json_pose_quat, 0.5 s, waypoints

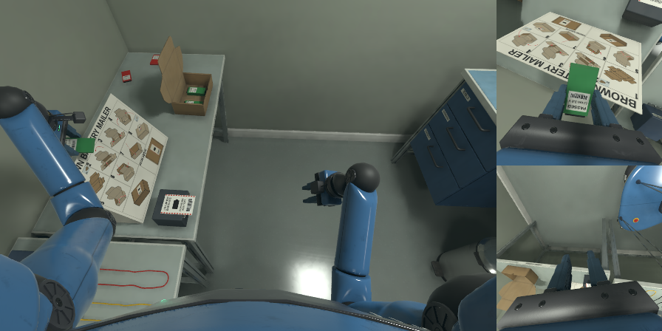R 439 -192 197, 24 36 -90, -97 0 -26, 31. L 549 534 315, 26 10 -96, -96 -8 -27, 47. Base. Head 0 57. Camera 100 0 896, 54 0 -84, 0 -100 0
{"right": {"position": [0.439, -0.192, 0.197], "rotation": [0.219, -0.707, 0.672, 0.035], "gripper": 0.031}, "left": {"position": [0.549, 0.534, 0.315], "rotation": [0.123, -0.732, 0.667, -0.064], "gripper": 0.047}, "base": [0.000, 0.000, 0.000], "head": [0.002, 1.001]}

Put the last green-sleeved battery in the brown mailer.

{"right": {"position": [0.438, -0.191, 0.197]}, "left": {"position": [0.529, 0.376, 0.208], "rotation": [0.095, -0.552, 0.828, -0.028], "gripper": 0.038}, "head": [0.003, 1.000]}
